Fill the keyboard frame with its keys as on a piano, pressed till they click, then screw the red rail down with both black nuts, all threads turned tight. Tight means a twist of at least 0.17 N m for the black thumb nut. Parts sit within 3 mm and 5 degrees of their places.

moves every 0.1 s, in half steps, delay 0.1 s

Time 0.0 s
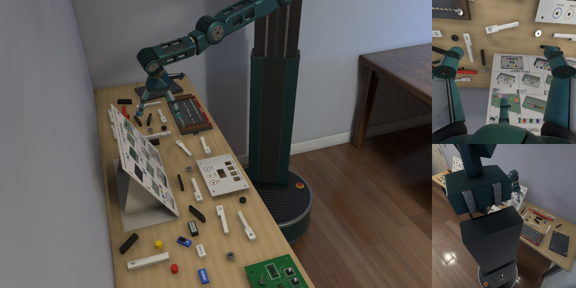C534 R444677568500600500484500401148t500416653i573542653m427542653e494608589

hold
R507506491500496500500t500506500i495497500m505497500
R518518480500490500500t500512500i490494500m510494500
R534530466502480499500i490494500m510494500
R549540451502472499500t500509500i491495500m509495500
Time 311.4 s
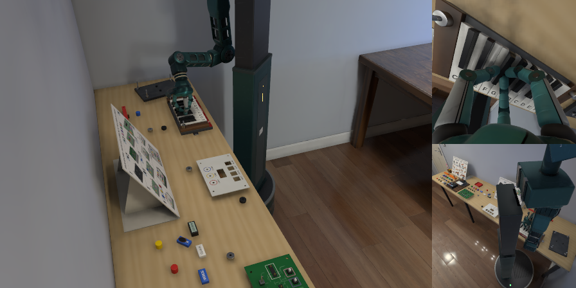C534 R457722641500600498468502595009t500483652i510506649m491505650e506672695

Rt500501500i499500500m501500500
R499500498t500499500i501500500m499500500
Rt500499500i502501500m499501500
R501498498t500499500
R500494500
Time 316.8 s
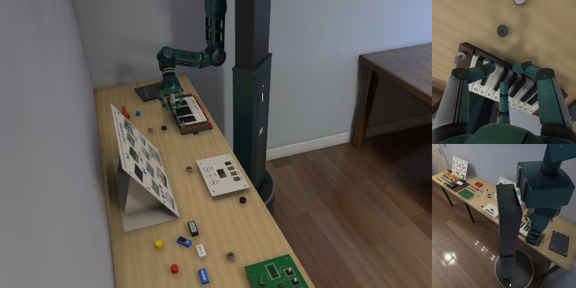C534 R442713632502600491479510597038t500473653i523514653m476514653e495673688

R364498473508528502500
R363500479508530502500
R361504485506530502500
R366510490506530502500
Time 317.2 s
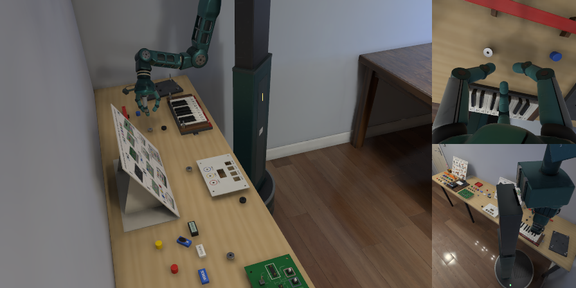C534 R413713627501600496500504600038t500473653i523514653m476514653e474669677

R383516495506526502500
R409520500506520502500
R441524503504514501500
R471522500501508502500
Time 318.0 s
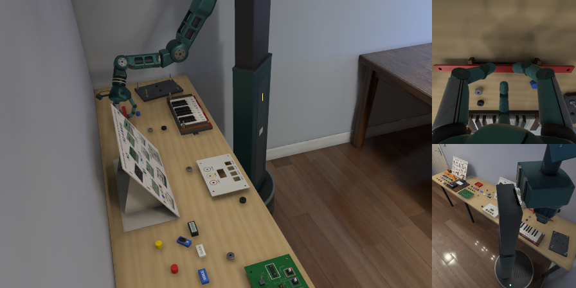C534 R387719626500600500520500598038t500473653i523514653m476514653e451658669

hold
R500510500
R501520502500502500500
R499526502
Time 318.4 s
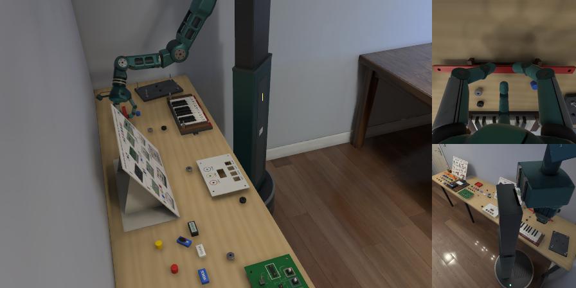C534 R388720626500600500520500598038t500473653i523514653m476514653e452658669

R499528502
R500526500
R502522501
R500512500
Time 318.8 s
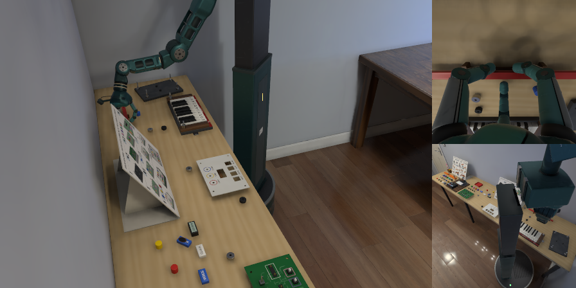C534 R388726627500600500521500598038t500473653i523514653m476514653e451658669

R500504500
hold
hold
Rt500506500i495497500m505497500
hold
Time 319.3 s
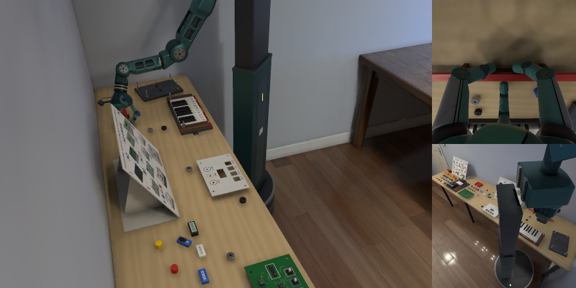C534 R388727627500600500521500598038t500473653i523514653m476514653e451658669

hold
Rt500504500i496498500m505497500
Rt500505498i495497498m506497498
Rt500508496i490494495m510494495
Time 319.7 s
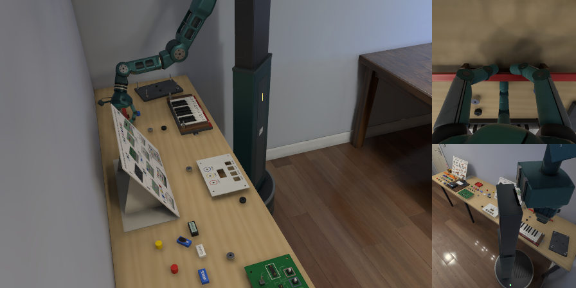C534 R388727627500600500521500598026t500479653i518511653m481511653e451658669

Rt500508496i490494494m511494494
Rt500507497i491495496
R500496500t500508498i491495496m513493494
R500484500t500507497i491495495m514492493
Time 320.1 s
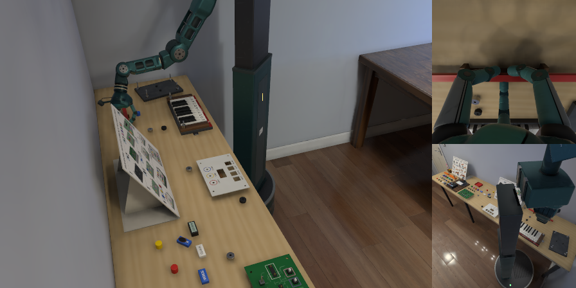C534 R388727627500600500521500598020t500483651i514508650m481511652e451658669

R502468501t500507497
R515450504t500505498i493496497m513493494
R534442511499500502500
R570450523t500505498i493496497
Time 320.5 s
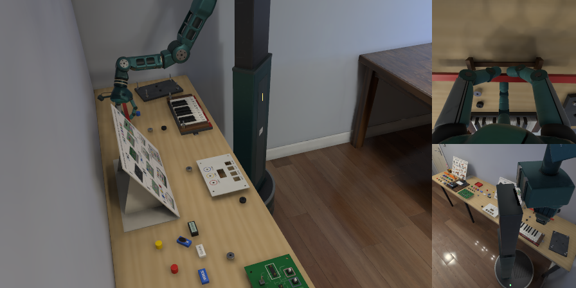C534 R390719627500600500521500598018t500485651i513507650m481511653e453659670

R604462535499500504500
R626472541499500504500t500503498i495497497m511494495
R631478542499500504500t500502499i497498499m510494496
R631486542499500502500m509495496
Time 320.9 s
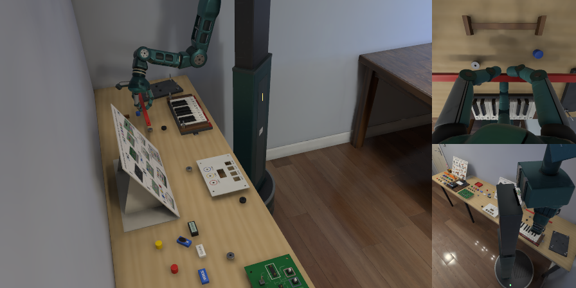C534 R412711635496600499521502598018t500485651i513507650m481511653e473669678

R630492542499500502500t500502499
R618500539499500502500i497498498
R601508534499500502500
R568516523499500502500t500501499i498499498m508495496
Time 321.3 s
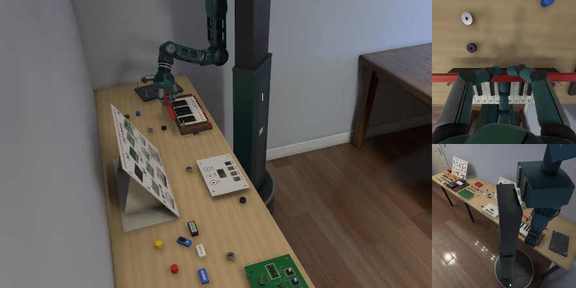C534 R437710643493600498521504598019t500484651i513508651m480511653e498673690

R538522513t500502499m509495496
R515518504i496498498m510494495
R504508501t500505498i493496497m513493494
Rt500506497i492496496m514492493
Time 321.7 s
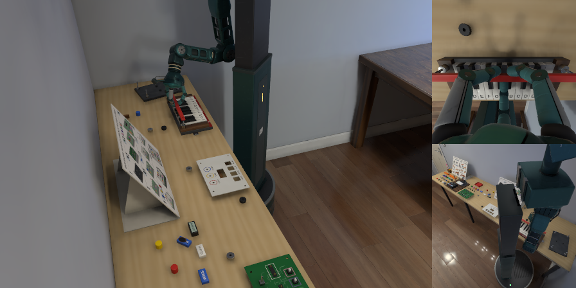C534 R445713645492600498521504598019t500484651i513508650m480511653e509671696

hold
Rt500505498i493496497
Ri494496497m513492494
R500500500501500496500
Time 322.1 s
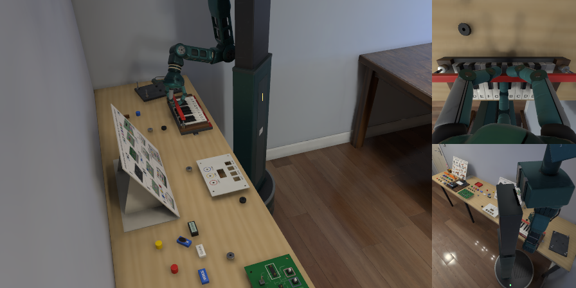C534 R445714646492600498521504598018t500485650i512507650m480511653e509671696

R499504498505500483500t500504498
R497506495507500473500i495497497m512493494
R495506495506500477500t500503499i496497498m512493495
R498508499t500502499m511494495
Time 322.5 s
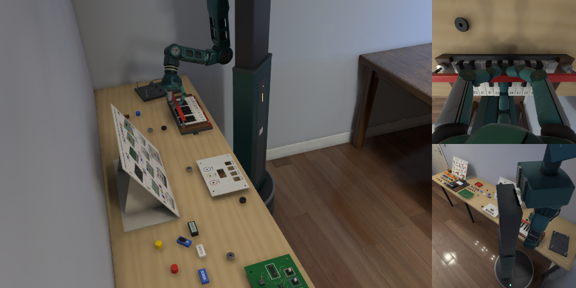C534 R445715645505600501521498598018t500485650i512507650m480511653e504672693

R500510500501500496500i496498498
R502510501
R500510500i497498498m510494495
R500512500
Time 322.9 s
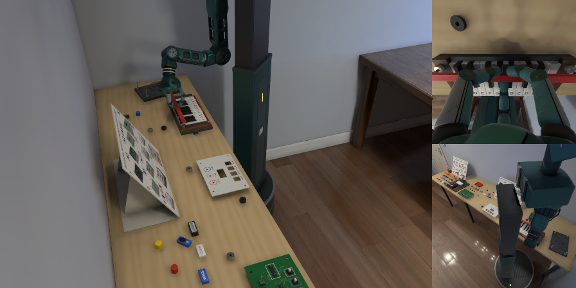C534 R445717645508600502521496598018t500485651i513507650m480511653e501673691

R500512500
R500510500i496497498m511493495
R500510500t500504499i495497498m512493495
R500510500t500504498i494497497m513493494
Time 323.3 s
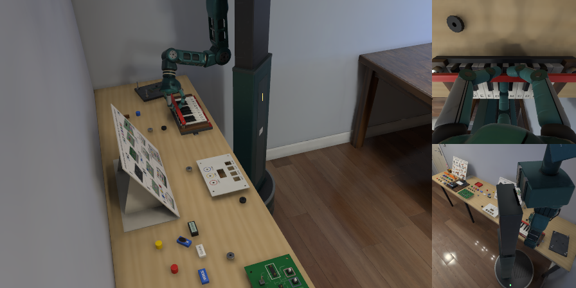C534 R445719645509600502521496598018t500485650i513507650m480511653e501672691

R500506500
Ri495497498m512493495
Rt500503499i496498498m511493495
hold
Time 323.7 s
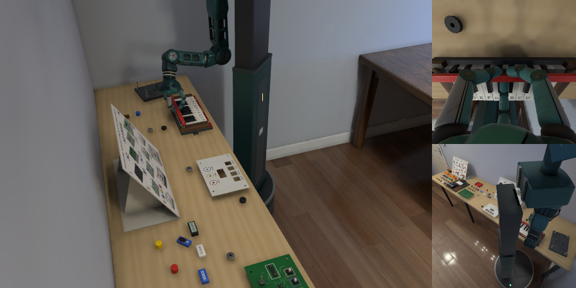C534 R445721645508600502521496598018t500485650i513507650m480511653e502672691

R502500501
Rt500499499i499499499m508495496
Rt500493501i506503501m501499498
Rt500489501i510506502m497502499
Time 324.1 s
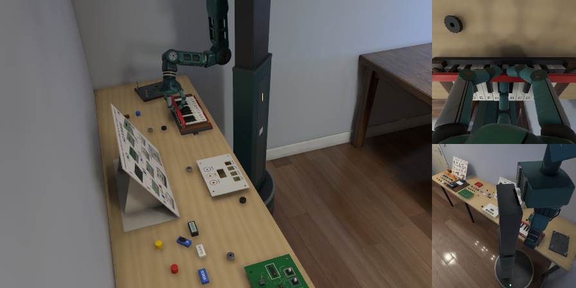C534 R445721645508600502521496598019t500484650i513508650m480511653e502672692

Rt500489502i511506502m496502500
R498496499t500492501i509505502m496503500
R498494499t500497501i504502501
Ri501500500m499501500
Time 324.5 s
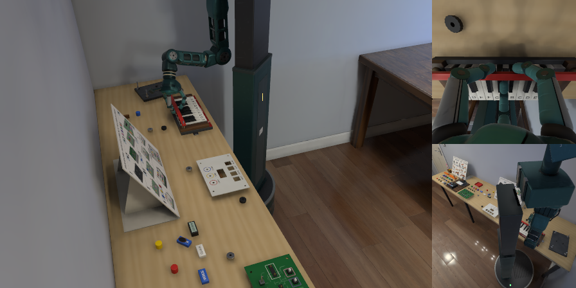C534 R445720645508600502521496598038t500472652i524514652m477514652e502672691

Rt500501500
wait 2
R501484496500498500500
R505468489500496500500
R515460467499490502500
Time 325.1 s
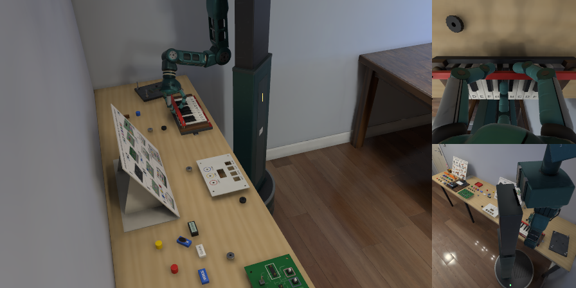C534 R445719645508600502520496598039t500473652i524514652m476514652e501672691

R529456441499482502500
R544456415499472502500
R554460395499466502500
R559472383498464501500
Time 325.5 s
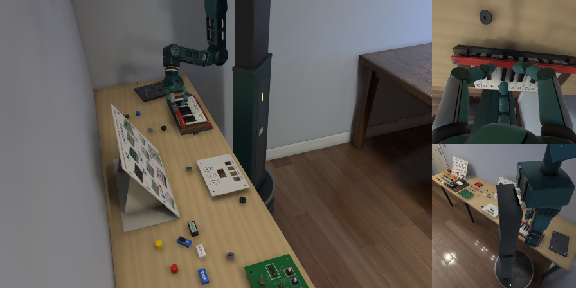C534 R451710633506600503507496600039t500473652i524514652m476514652e496673689

R560482380498462501500
R563492378498460501500
R563498378496460501500
R563504378496462501500
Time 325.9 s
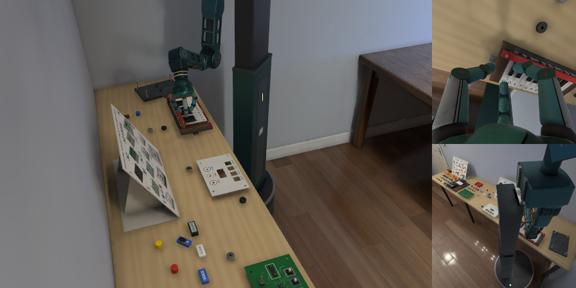C534 R464705608503600504480496598039t500473652i524514652m476514652e489672676

R561508378496462501500
R561512378494462500500
R560516382494462500500
R551518398496466501500
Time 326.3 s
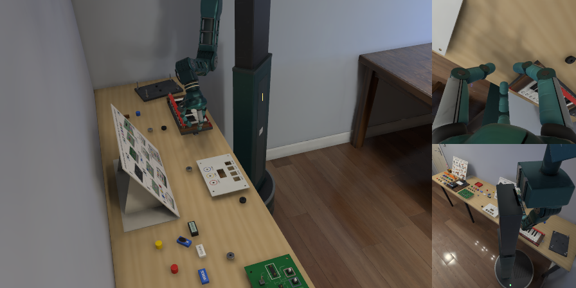C534 R477707582501600503453498588039t500473652i524514652m476514652e486666657

R539520419496474501500
R526520443496482499500
R515518467496490499500
R506512485
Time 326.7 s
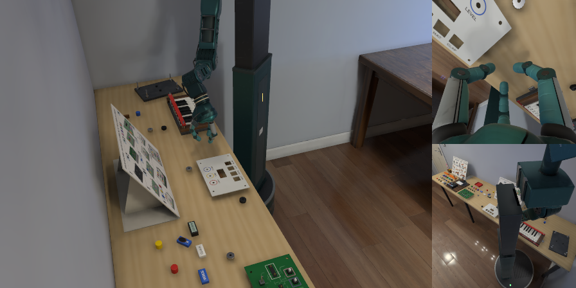C534 R486711564500600501436499577039t500473652i524514652m476514652e487659642

R501504496498498499500
hold
hold
B500500499
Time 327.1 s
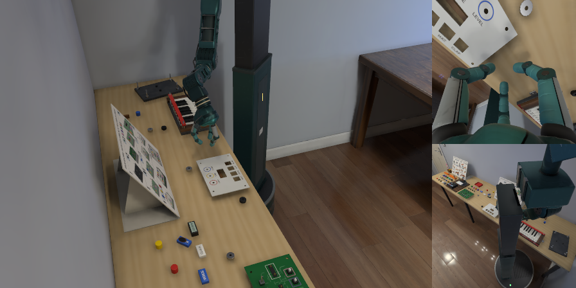C534 R487712562500600500435500576039t500473652i524514652m476514652e487658640

B500500491
B500500476
R498500501 B500500459
B500500444
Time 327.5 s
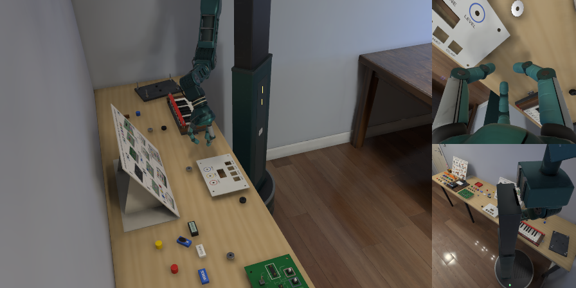C534 R482712564500600500438500579039t500473652i524514652m476514652e486658641

R498500501 B500500435
B500500431
B500500431
R500500500 B500500436
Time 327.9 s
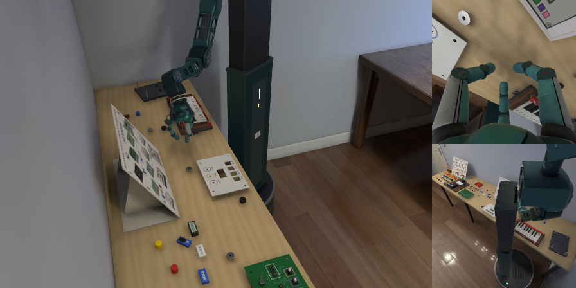C534 R460712572500600500454500589039t500473652i524514652m476514652e479658647

B500500445
B500500459
B500500476
R502500499 B499500492
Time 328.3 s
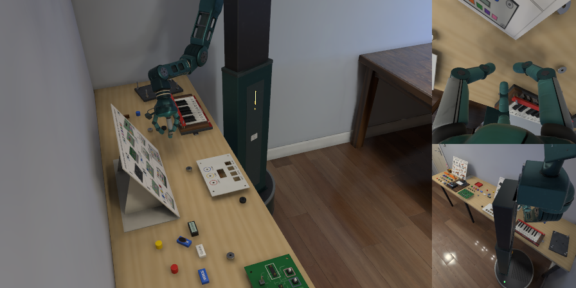C534 R444712581500600500468500595039t500473652i524514652m476514652e474658653

B493500500
B485500502
R503500497 B475500502
R505500495 B466500502
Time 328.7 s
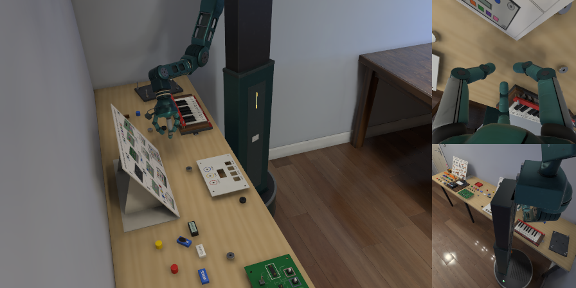C534 R447712579500600500468500595039t500473652i524514652m476514652e476658651

B458500501
B451500501
B445500501
B439500502
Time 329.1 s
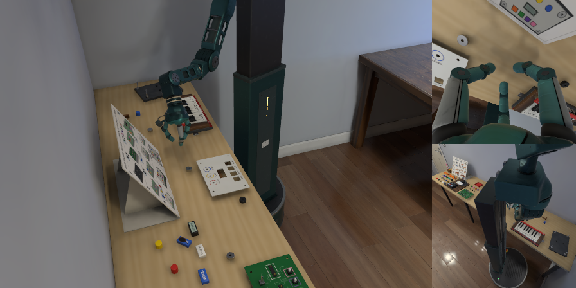C534 R460712564500600500468500595039t500473652i524514652m476514652e487658638

B435500502
B431500502
B429500502
B429500502
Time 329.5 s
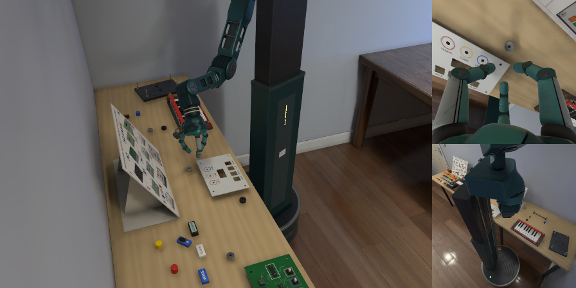C534 R479712542500600500468500595039t500473652i524514652m476514652e506658618

B430500502
B431500502
B434500502
B439500501
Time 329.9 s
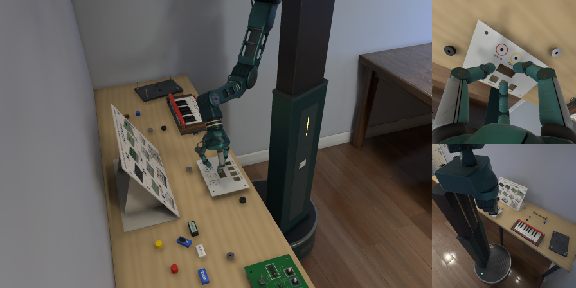C534 R499712519500600500467500594039t500473652i524514652m476514652e526658595

B445500501
B451500501
B458500501
B466500501
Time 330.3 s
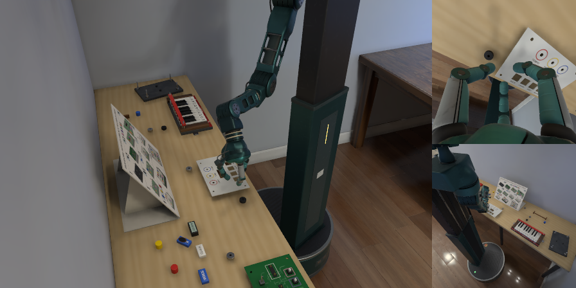C534 R515712502500600500467500594039t500473652i524514652m476514652e542658577

B475500501
B483500501
hold
hold
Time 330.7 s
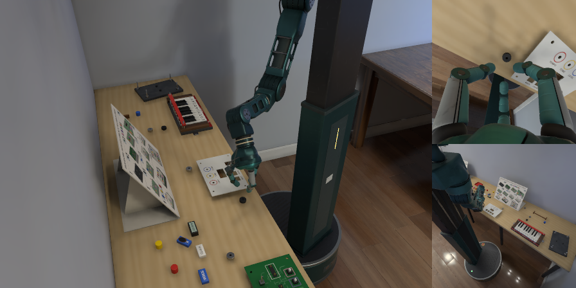C534 R522712494500600500466500594039t500473652i524514652m476514652e550658568

hold
hold
hold
hold
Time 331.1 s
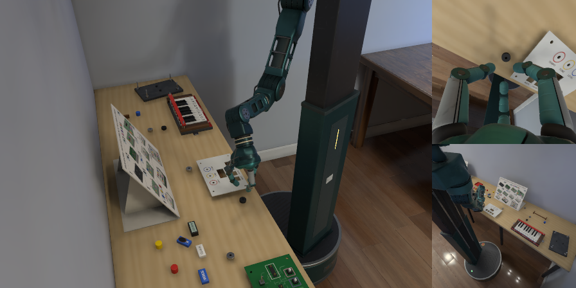C534 R521712495500600500466500594039t500473652i524514652m476514652e550658568

hold
hold
hold
R496514501t500503500i497498500m503498500
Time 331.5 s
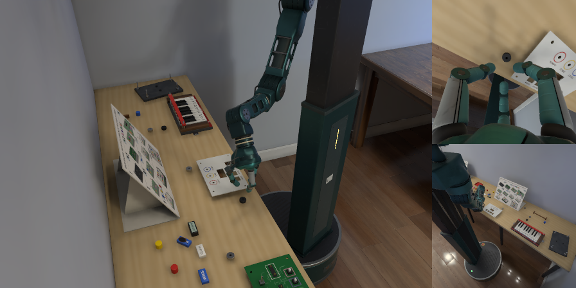C534 R522712495500600500466500594039t500473652i524514652m476514652e550658568

R492530500500502500500t500504499i496498499m504498499
R492544498t500502500i499499500m501499500
R492552498t500502499i497498499m503498499
R496554501t500506498i492495497m508495497
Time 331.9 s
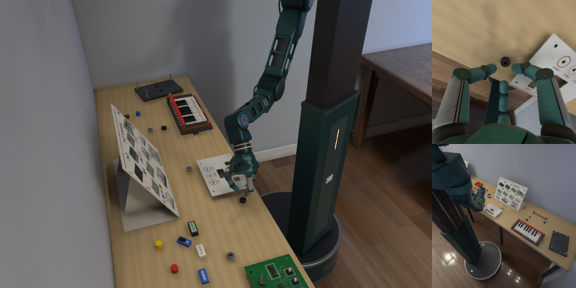C534 R520719495500600501467500595033t500476652i522512652m478512652e549657567

R498548501t500501500i499499500m501500500
R498538499t500504499i495497498m505497498
R500528500t500496502i504502502m496502502
hold
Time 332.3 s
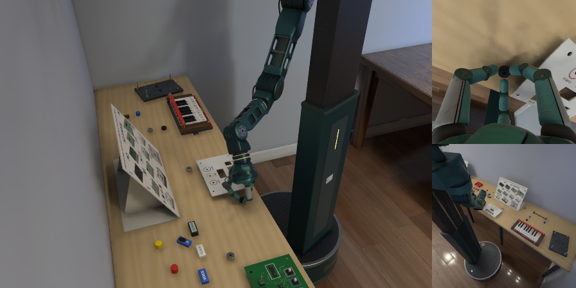C534 R519729495500600500467500595023t500479651i517510650m483510650e548656566

Ri504502502m496503502
R500500500
hold
Rt500503500i498499500m502499500
R500500500t500506500i496498500m504498500
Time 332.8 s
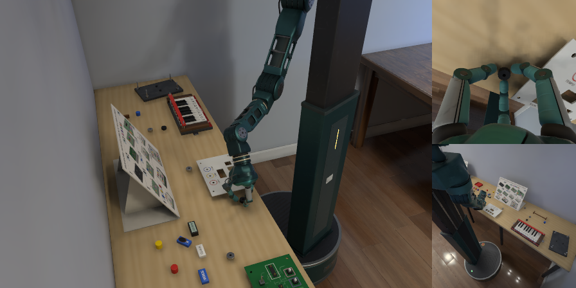C534 R520730495500600500467500595032t500476653i521512652m479512652e548656566

hold
Rt500505500i496498500m504498500
Rt500503499i497498499m503499499
Rt500508496i490494495m510494495
